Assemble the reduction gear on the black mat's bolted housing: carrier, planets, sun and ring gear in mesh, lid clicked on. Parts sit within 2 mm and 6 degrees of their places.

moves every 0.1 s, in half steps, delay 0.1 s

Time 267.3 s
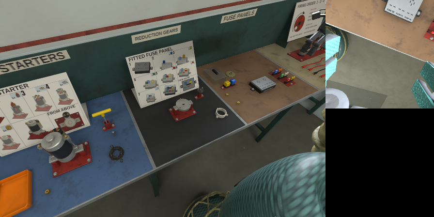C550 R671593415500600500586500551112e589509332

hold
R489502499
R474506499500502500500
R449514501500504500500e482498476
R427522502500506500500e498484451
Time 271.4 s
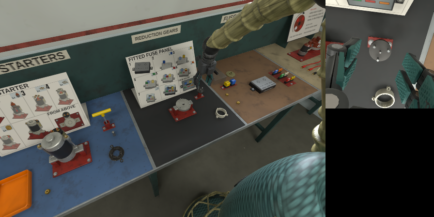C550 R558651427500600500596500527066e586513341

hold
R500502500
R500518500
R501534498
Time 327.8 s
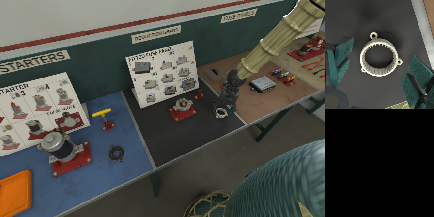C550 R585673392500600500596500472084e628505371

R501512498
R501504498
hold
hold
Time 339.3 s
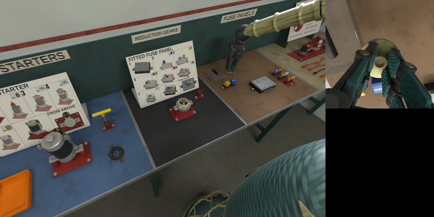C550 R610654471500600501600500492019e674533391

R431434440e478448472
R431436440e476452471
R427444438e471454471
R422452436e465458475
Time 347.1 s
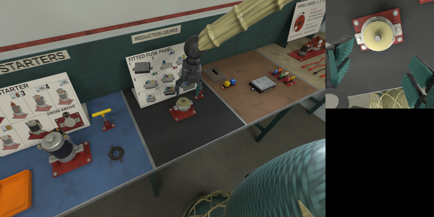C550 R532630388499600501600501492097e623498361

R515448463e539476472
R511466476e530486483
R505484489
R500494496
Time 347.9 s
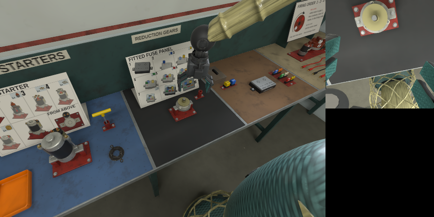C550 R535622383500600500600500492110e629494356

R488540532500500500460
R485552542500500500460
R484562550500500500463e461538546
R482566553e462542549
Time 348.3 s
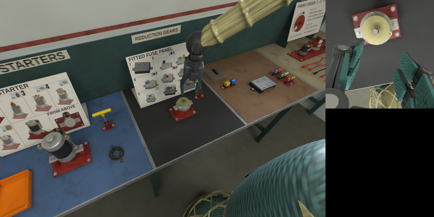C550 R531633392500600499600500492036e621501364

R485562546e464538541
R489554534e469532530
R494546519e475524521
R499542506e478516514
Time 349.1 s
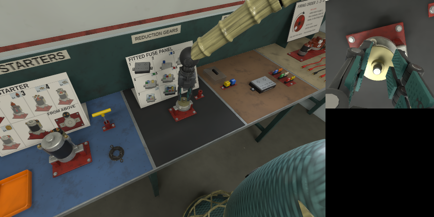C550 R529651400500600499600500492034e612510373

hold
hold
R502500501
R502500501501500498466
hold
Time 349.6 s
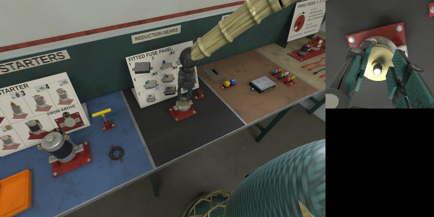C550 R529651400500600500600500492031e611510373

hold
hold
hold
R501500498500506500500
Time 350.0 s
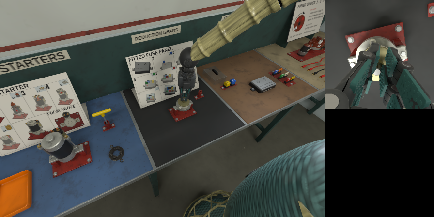C550 R529651400500600500600500492012e611510372

R503500499500514500500
R503500499500516500500
R503500499500516500500
Re501498498
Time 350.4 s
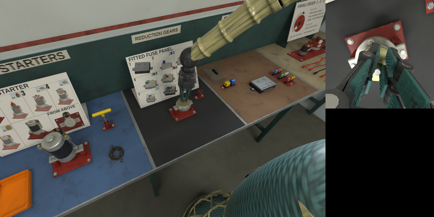C550 R529651399500600500599500483012e610509370

hold
hold
R498500499500500500518
hold
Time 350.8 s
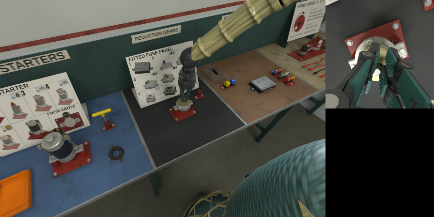C550 R529651399500600500598500480012e610509371

hold
hold
R500496500
R500484500
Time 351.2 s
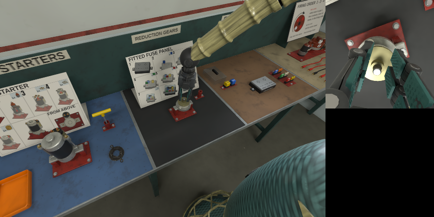C550 R529651399500600500598500480030e610509371

R501468498
R502450495
R506436487500500500540e535472476
R513428471500500500540e544464467
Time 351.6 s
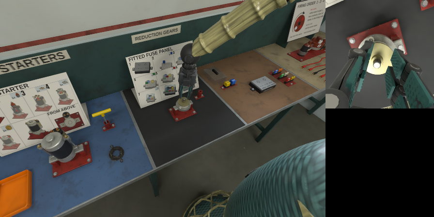C550 R530643399500600500598500480030e615504367

R517424457500500500540e547458455
R520428452500500500540e545460455
R518438456500500500540e542468460
R515454467498500499528
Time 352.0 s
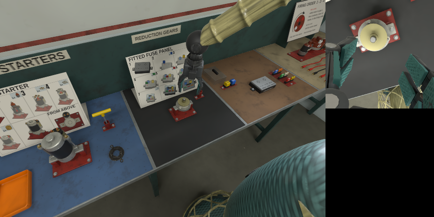C550 R534625389500600501598501480106e626495357

R510468478
R505484489
hold
hold
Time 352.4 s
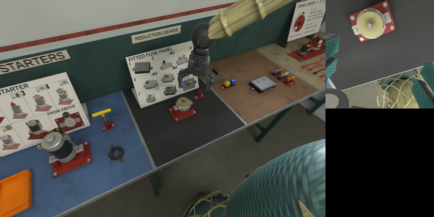C550 R536621386500600500598500480112e629493355

hold
hold
hold
hold
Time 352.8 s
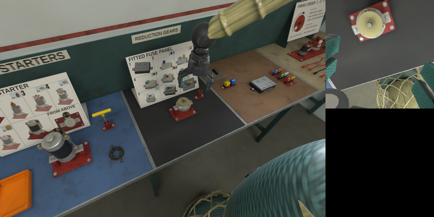C550 R536621386500600500598500480112e629493355

hold
hold
hold
hold
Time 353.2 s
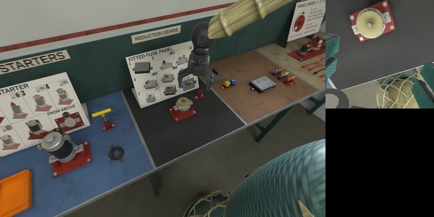C550 R536621386500600500598500480112e629493355

hold
hold
hold
hold
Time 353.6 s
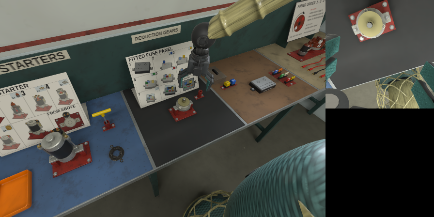C550 R536621386500600500598500480112e629493355

done
